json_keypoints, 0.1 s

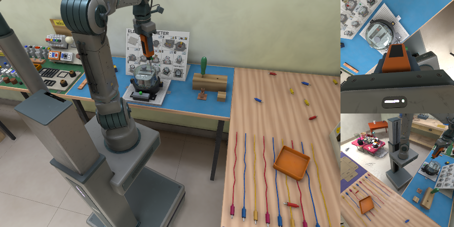R 408 57 322, 0 -1 -100, -36 -93 0, 42. Base. Camera -325 -520 824, 58 38 -72, 50 -87 -6
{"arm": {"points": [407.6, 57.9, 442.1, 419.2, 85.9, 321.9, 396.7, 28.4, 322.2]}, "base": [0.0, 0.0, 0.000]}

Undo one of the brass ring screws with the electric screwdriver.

{"arm": {"points": [414.1, 116.0, 453.0, 418.6, 141.3, 332.9, 410.6, 89.5, 333.1]}, "base": [0.1, 0.0, 0.001]}
